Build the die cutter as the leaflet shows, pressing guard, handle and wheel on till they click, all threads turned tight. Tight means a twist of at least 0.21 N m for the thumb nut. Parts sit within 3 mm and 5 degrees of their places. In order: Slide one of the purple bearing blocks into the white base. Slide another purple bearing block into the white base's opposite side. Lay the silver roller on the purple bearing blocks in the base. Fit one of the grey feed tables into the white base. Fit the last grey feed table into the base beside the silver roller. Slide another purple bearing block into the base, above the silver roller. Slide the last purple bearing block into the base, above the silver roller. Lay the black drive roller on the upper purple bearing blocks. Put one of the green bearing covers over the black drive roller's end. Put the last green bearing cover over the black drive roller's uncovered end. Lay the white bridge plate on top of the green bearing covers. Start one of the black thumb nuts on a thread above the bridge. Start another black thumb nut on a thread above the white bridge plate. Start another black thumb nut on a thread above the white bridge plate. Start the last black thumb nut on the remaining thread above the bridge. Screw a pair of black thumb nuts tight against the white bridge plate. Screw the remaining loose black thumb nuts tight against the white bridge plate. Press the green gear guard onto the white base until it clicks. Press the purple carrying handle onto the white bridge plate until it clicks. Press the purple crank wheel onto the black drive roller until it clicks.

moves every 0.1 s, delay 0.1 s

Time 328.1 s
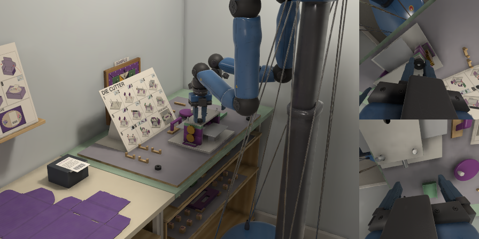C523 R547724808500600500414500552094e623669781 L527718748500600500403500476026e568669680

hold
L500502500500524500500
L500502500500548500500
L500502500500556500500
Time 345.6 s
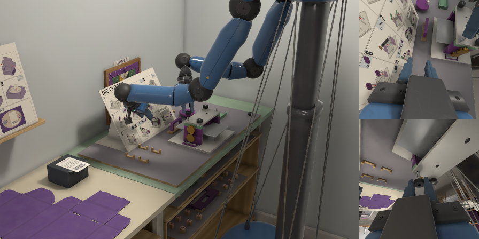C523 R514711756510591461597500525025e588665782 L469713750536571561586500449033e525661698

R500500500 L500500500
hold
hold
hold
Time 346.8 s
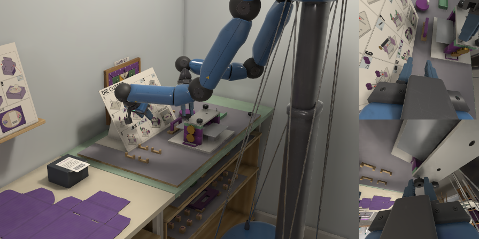C523 R514715756510592461597500524025e588665782 L469713750536571561586500448033e525661698

R500505500
R500505500
R500504500
hold
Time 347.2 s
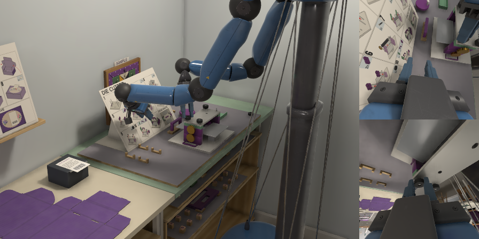C523 R514717756510591461597500524025e588665782 L469713750536571561586500448033e525661698

hold
hold
R499500500500500500500
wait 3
R500500500
hold
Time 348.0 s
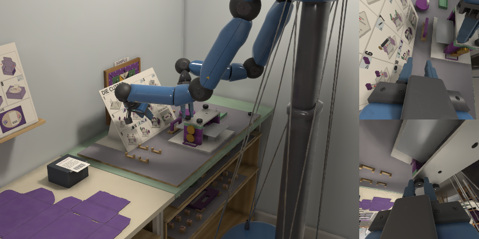C523 R514717756510591461597500524025e588665782 L469713750536571561586500448033e525661698

hold
hold
R500500500500500500510
R500500500500500500509
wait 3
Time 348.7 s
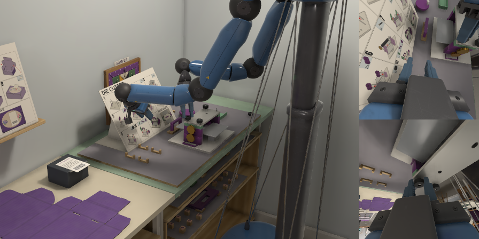C523 R514717756510591461597499524032e588665782 L469713750536571561586500448033e525661698

hold
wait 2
R501485501501499501500
R504473504502500503500
R518476518504501505500
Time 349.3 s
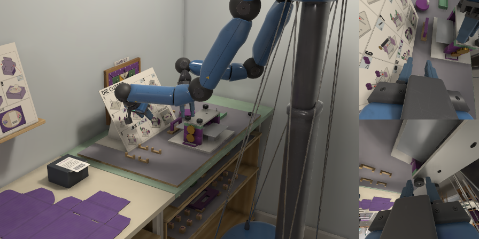C523 R514714757510592461597500524034e589665782 L469713750536571561586500448033e525661698

R535486533507501507500
R544492541507501507500
R546496543505501505517
R546500543504500503500
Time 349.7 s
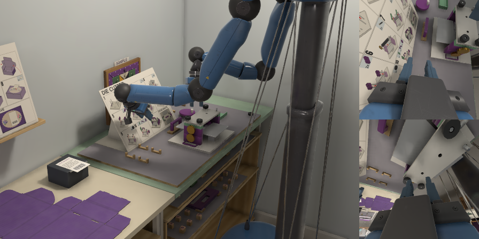C523 R527706769500595469597508523034e605669783 L469713750537571561586500448033e525661698

R545503543503500501500
R545506543503500500500
R544509543503500500500
R544513543503500499500
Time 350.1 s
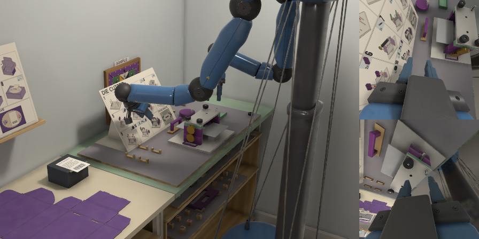C523 R547707788496596473597510523051e623669781 L469713750536571561586500448033e525661698

R544516544
R543519544502499497500
R541522543502499496500
R540524543502499496500
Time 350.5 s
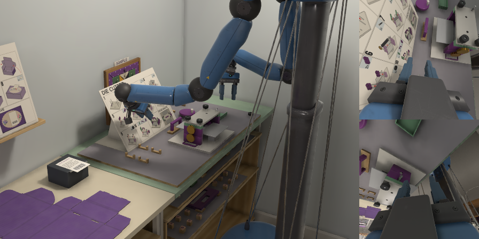C523 R566714807498597476597508523051e630668773 L469713750536571561586500448033e525661698

R540524544502499496500
R540522544502500496500
R540521544502500497500
R537519540502500497500
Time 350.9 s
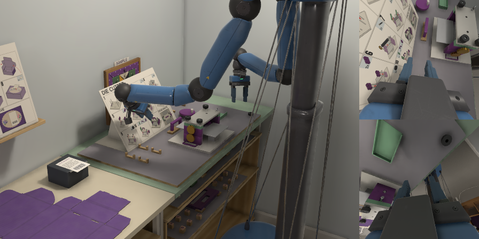C523 R583724825503597477597503524051e625669772 L469713750536571561586500448033e525661698

R532515534502500498500
R525512527
R519510519
R510505510
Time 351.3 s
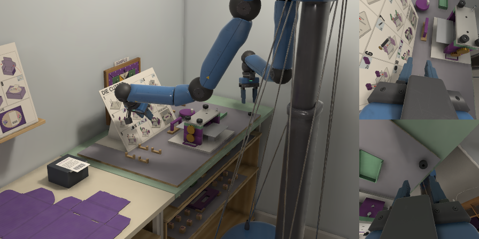C523 R597731840504598479597501524051e619669777 L469713750536571561586500448033e525661698

R503501503501500499500
hold
hold
hold
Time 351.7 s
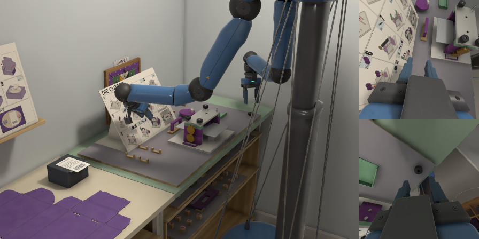C523 R599732843505598480597500524051e619669778 L469713750536571561586500448033e525661698

hold
R500508500
R500515500
R500520501
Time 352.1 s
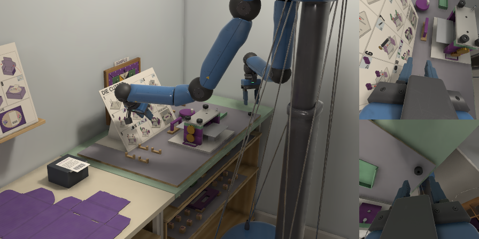C523 R599734843505598480597500524051e619669778 L469713750536571561586500448033e525661698

R501522501
R501521500
R500518500501499500460
R500514500501499500460
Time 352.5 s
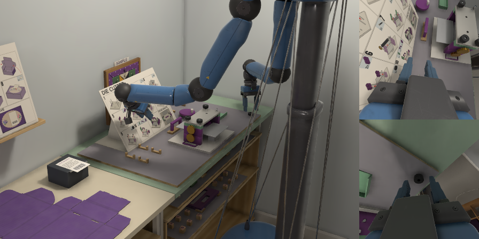C523 R599744843505598480597500524051e618670780 L469713750536571561586500448033e525661698

R500511500500500500460
R500506500
hold
R500500500500500501460
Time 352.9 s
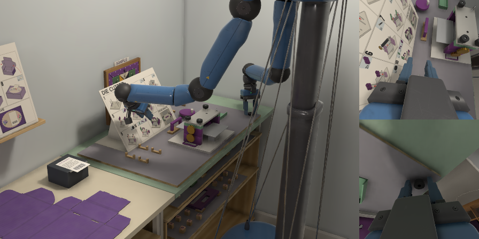C523 R599748843505598480597500524034e618670781 L469713750536571561586500448033e525661698

hold
R500500500500500500500
hold
hold
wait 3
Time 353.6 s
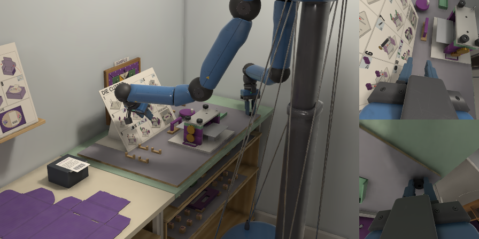C523 R599748843505598480597500524025e618670781 L469713750536571561586500448033e525661698

R500500499
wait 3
R497486497
R494472492500501500500
R485468481501503500500
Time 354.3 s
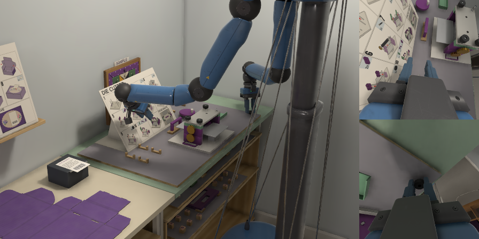C523 R598743842505598480597500524025e618670780 L469713750536571561586500448033e525661698

R475469470501505499500
R470470463502510498500
R468470461504516499500
R468472460504518500500
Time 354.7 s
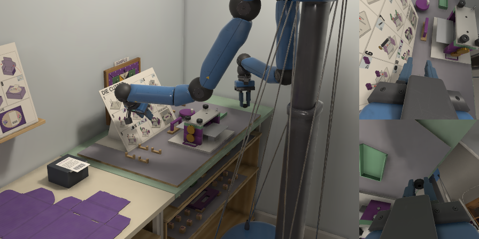C523 R587730829505598483599497512025e624669771 L469713750536571561586500448033e525661698

R467473460503519500500
R466474460502521501500
R466476458501523502500
R464479457500527503500
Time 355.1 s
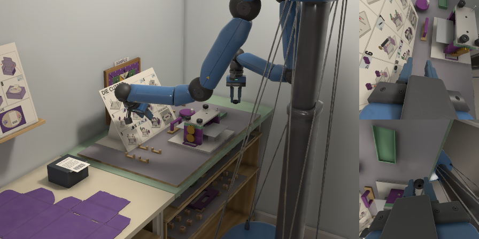C523 R573718812501599488598497482025e634667768 L469713750536571561586500448033e525661698

R463481456499530504500
R463484457498534504500
R464488459496537505500
R471493467495534505500
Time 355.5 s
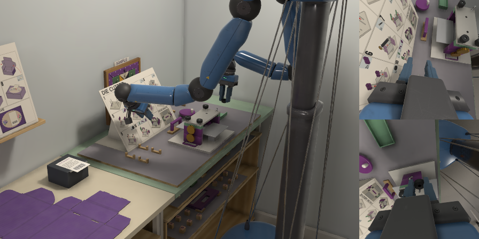C523 R557710793490599490579501439025e638667775 L469713750536571561586500448033e525661698

R480498478496528503500
R489505489497520502500
R496510496498512501500
R500507499
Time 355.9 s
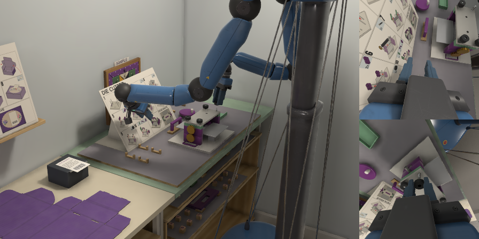C523 R549711785483598490551500414025e637667779 L469713750536571561586500448033e525661698

hold
R500500500500501500500
hold
hold
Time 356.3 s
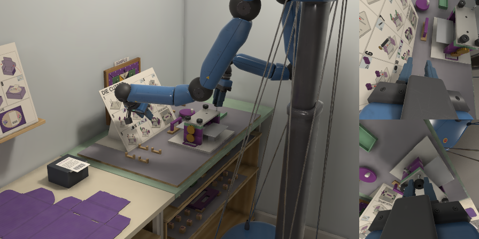C523 R549712785482598490548500412025e638667779 L469713750536571561586500448033e525661698

hold
R500501500500499501500
R500503499
R500504499
R500505500
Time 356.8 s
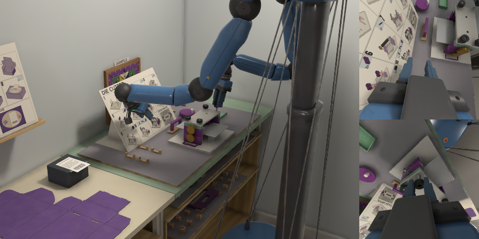C523 R549713785481598490549500413025e638667779 L469713750536571561586500448033e525661698

R501506500
R501505500
R500507500
R499506500
